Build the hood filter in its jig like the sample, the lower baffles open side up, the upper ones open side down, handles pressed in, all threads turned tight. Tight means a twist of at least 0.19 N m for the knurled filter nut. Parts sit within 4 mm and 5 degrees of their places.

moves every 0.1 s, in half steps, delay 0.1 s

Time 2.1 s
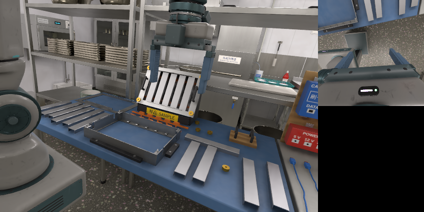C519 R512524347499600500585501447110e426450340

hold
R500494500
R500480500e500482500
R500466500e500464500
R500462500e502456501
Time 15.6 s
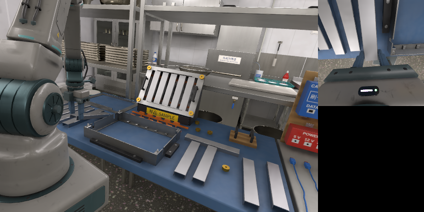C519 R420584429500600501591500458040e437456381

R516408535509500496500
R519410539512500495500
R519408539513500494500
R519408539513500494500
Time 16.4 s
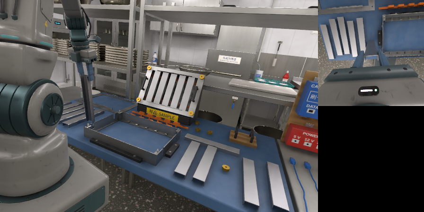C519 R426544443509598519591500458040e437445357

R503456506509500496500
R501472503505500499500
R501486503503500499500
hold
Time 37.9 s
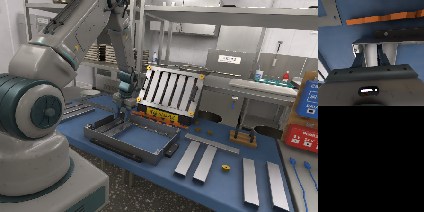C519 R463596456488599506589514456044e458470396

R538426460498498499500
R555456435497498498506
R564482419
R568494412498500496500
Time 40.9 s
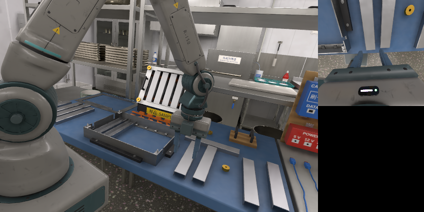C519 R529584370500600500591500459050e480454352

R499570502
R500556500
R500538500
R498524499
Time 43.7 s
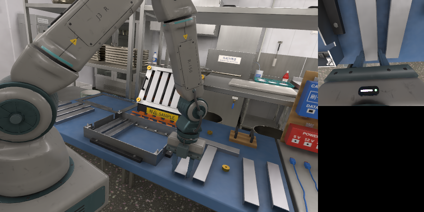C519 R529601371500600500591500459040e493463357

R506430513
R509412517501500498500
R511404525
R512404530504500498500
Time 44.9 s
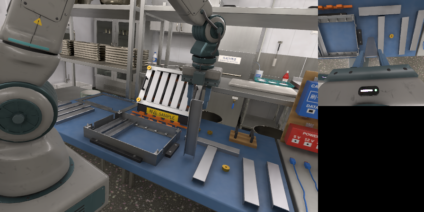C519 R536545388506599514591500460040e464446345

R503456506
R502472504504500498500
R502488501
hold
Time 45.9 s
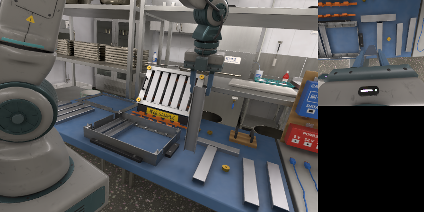C519 R537536389509598519591499459040e459445342

R487460522490502506500
R475482546478502510500
R470506563470502515500
R467524567469504517500
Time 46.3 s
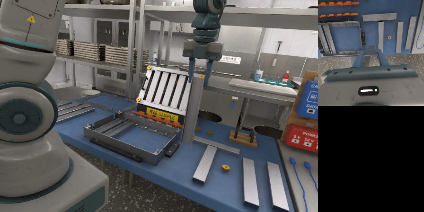C519 R534529394505599510591500459040e459445344

R466532566469504517500
R463530566468502516500
R463528566468502516500
R467528564470502515500
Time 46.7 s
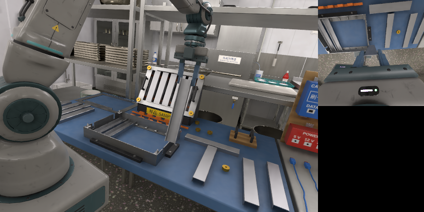C519 R527535408493599486590500457040e469451359

R472526555473502514500
R476520544478502510500
R483512529486502508500
R489508519492500505500
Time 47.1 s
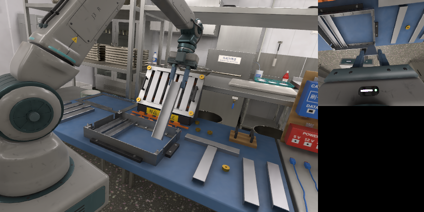C519 R520540421483592466589500455040e476462375

R495504509496500502500
hold
hold
hold
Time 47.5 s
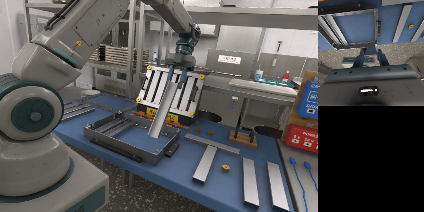C519 R519541423481591462589500455040e478464378

hold
R497522494497500501500
R492544486
R491552481499498502500
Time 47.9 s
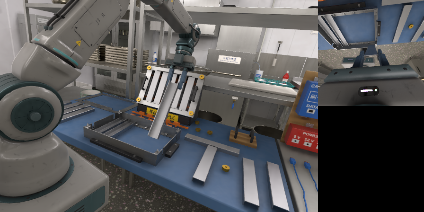C519 R519543423481590462589500455040e478464379

R492546479
R492536482
R494528483
R498518485
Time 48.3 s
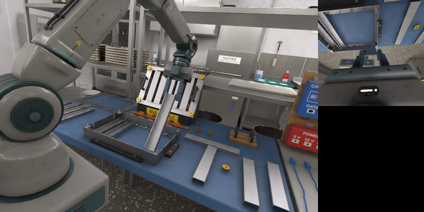C519 R517553418481590461590500456040e478464378

R500512484
R499512486
R495514488
R493512491
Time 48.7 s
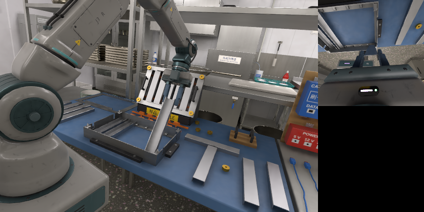C519 R516557415480590462590500456040e478464377

R498510496497500501500
R505518508495500501500
R511528521494500503500
R514544531492500505500
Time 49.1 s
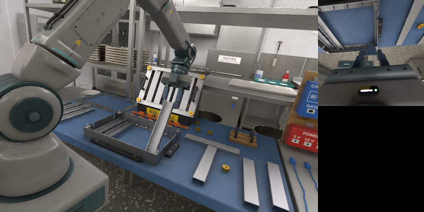C519 R516559415480590460590500455040e479465378

R516556535491500504500
R516564532490500506500
R514566527490500506500
R509558519492500505500
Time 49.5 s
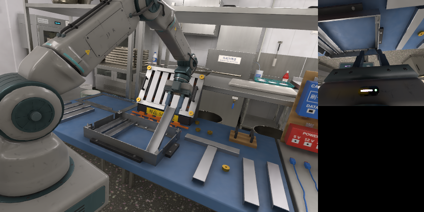C519 R520569423477586454590500456040e486477388

R505546512494500503500
R501528503
R498514496
R497506494
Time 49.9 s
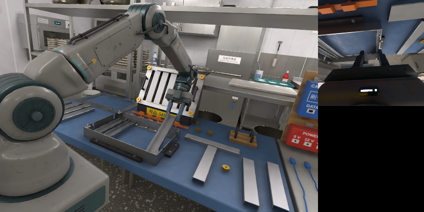C519 R522578427475583450590500455040e489487394

hold
hold
R496518495513500494508
R498530496524500486500
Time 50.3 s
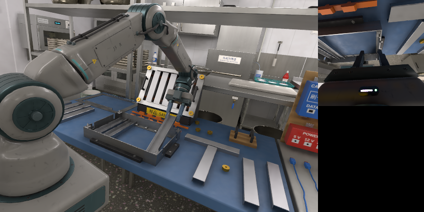C519 R522579427476584451590500455040e489487394

R496536495529500482500
R498540499531502479500
R500540500531502474500
R500538500528500472500
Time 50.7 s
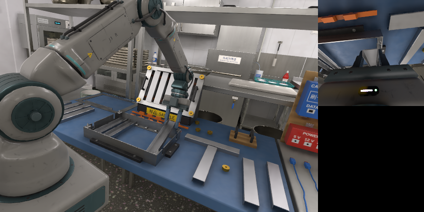C519 R522587427488595471589497455040e486479389

R498540499522498474500
R498542499520498474500
R499538497517498480500
R498534496515496486500
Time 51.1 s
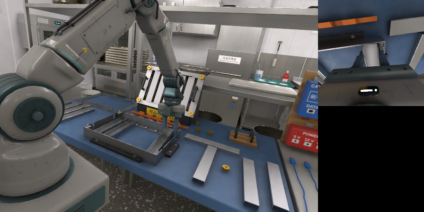C519 R522595427507599488588488455040e481473387

R499530495
R500522496502498497500
R499514497
hold
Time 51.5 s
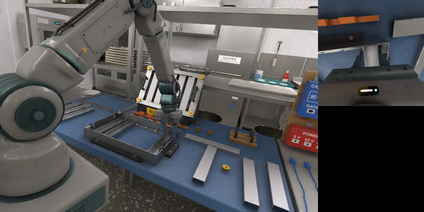C519 R522601426512599493589486456040e480473388

hold
R500500500
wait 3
R500500500500500500510
R500500500500500500504
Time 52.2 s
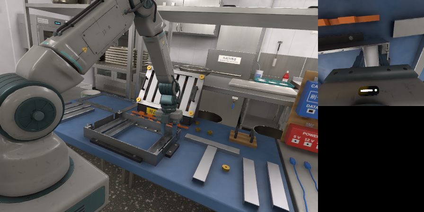C519 R522601426512599493589486456040e480474389

hold
hold
hold
hold
R496478500
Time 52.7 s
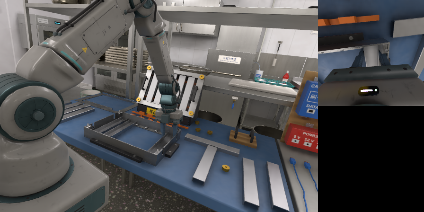C519 R522601426512599493589486456044e480474388

R493454500
R490424501
R491410495
R504424465501500503500
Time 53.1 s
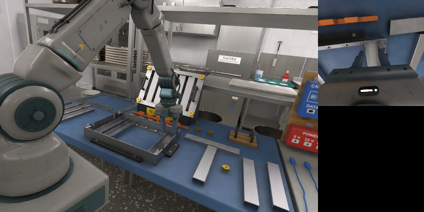C519 R521592427512599493589486456044e477468384

R522452432502500504506
R535478409503502506500
R537494401503500506500
R537500401501500505500
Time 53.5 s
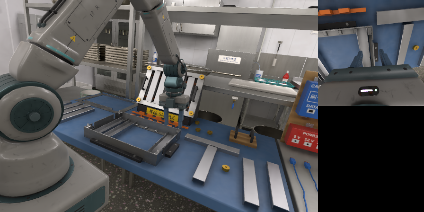C519 R524580414509599495589489455050e476459372

R537500401501500505500
R537500401501500505500
R538500400502502504500
R537498401504502505500
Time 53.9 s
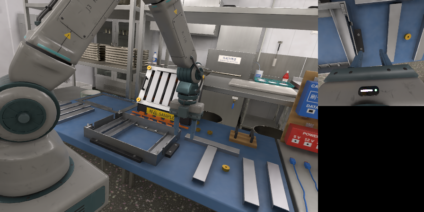C519 R533580393505600497589494455050e481457360

R537498406503500506500
R531500416
R526500432501500503500
R516500454501500503500
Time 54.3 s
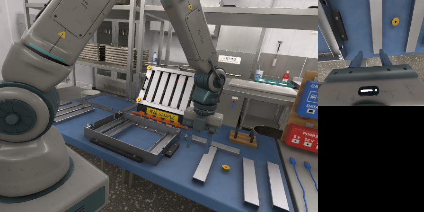C519 R540580372501600499589499455050e485456349

R510500471
R505500487
hold
hold
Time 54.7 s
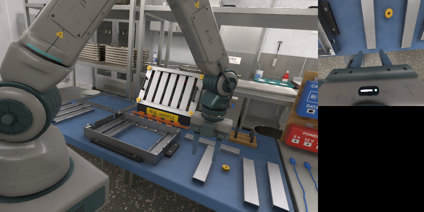C519 R543580365500600500589500455050e487456345

hold
R502518501
R502540501
R502562501
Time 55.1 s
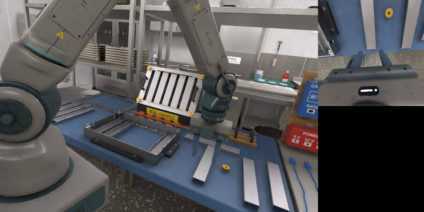C519 R543582365500600500589500455050e488457346

R502572501
R500568500
R500556500
R500538500
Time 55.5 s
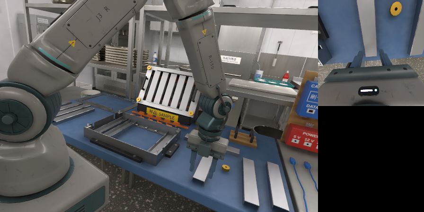C519 R543597365500600499589500455050e496464349

R500524500
R500510500
hold
hold
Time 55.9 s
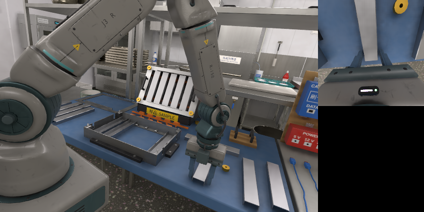C519 R543601365500600499589500455050e500467350

R499500502500500500497
R500500500500500500496
R500500500500500500497
hold
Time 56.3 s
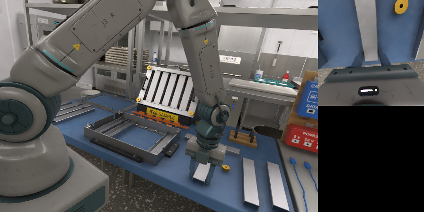C519 R543601365500600499589500455044e500467350

R500500500500500500497
hold
R500500500500500500497
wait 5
R501480503
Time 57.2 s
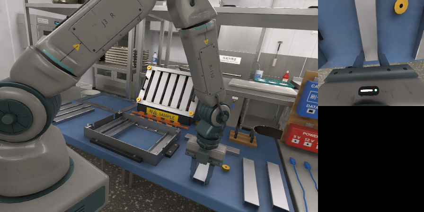C519 R543601365500600500589500455040e500467350

R503456506
R506430513
R508412518503500499500
R512404523504500498500
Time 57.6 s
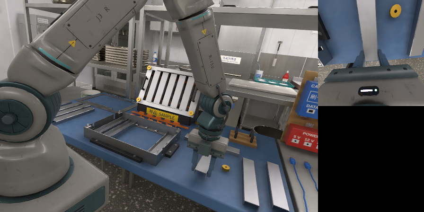C519 R544593367500600499589500455040e495463349

R514404527504500498500
R518408536506500497500
R520410540509500496500
R521410538509500496500
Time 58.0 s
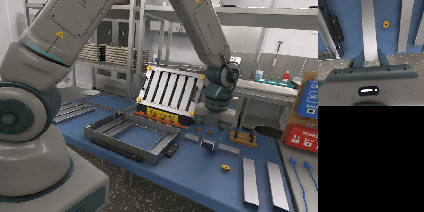C519 R547572373502600503589500455040e485455346

R518408536510500494500
R514408531512500495500
R510408522513500494500
R508420514510500494500
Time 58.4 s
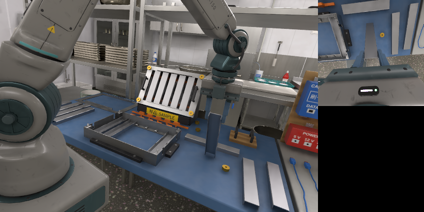C519 R551552381505599511589500455040e477451344

R504436509509500496500
R503456506506500497500
R503472502504500498500
R502486501503500499500
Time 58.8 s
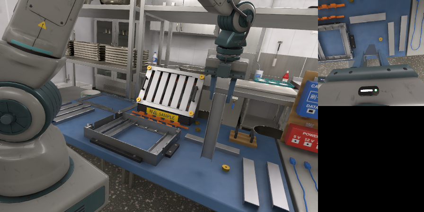C519 R552538384509598517589500455040e471448341

hold
hold
R500478500500500500495
R495456504497500501500
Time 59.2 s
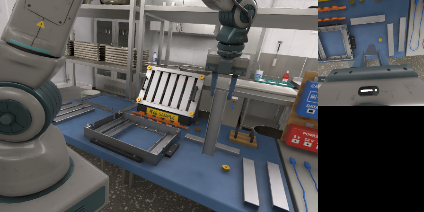C519 R553536384509598519589500455040e471448341

R473458526491500504500
R450478549483500509500
R435502566477500512500
R430518570473500514500
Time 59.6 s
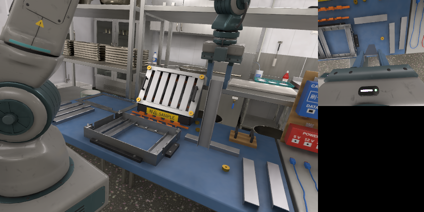C519 R547529389506599512589500455040e468447343

R429524572473500514500
R428526574473500514500
R428526574473498514500
R429524572473500514500
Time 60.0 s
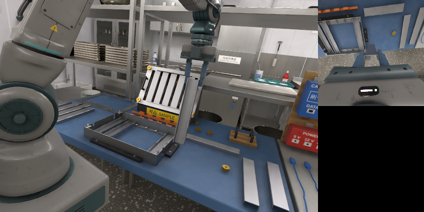C519 R532533404496600491589500455040e471450353

R429524572473500514500
R431522569473500514500
R438520561477500512500
R450516549482500510500
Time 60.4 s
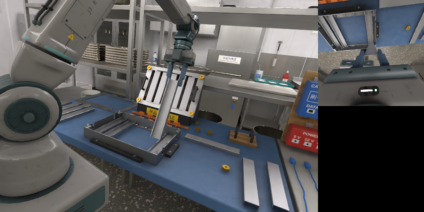C519 R516538420486594470589499455040e476458369

R465510532489500507500
R479506520492500505500
R490502508
hold
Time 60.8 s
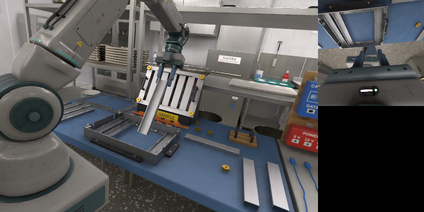C519 R508541428481590461590499455040e477463378

hold
hold
hold
R499522495499500502500
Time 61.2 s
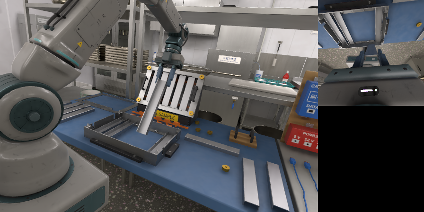C519 R508541428481590461590500455040e477464378

R495544488498500503500
R494552483
R491548481
R491536481
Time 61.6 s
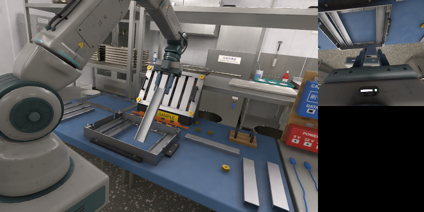C519 R507550425479589460590501455040e478464378

R491526483
R494518487
R493512489
R494512487
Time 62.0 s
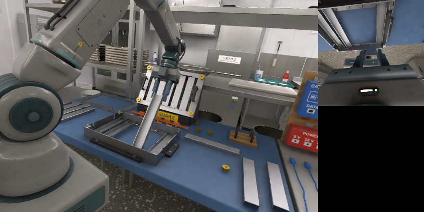C519 R505556422479589460589501455040e478464377

R494514487
R496512491
R499510497497500501500
R504518509
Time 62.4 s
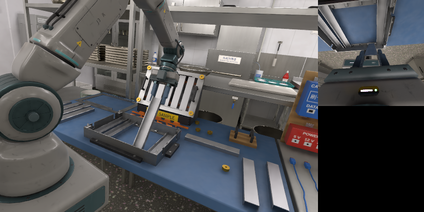C519 R504558420479589460589501455040e478463376

R510530522495500501500e527532525
R516544532492500505500e533548538
R519556535492500505500e533558547
R517562534492500505500
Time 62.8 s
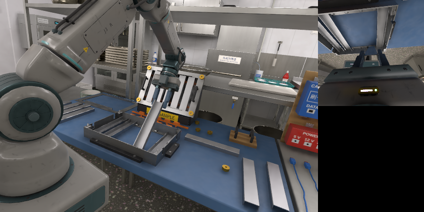C519 R507565425477587456589501455040e482469382

R514564527492500505500
R511558521494500503500
R506546513495500501500
R502528504
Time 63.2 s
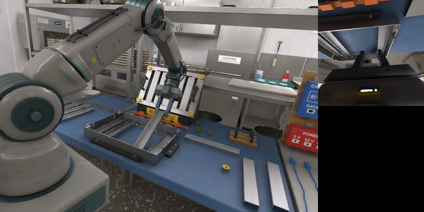C519 R510577432475584451589500455040e488483392

R499512497499500502500
hold
hold
R498516499511500493508
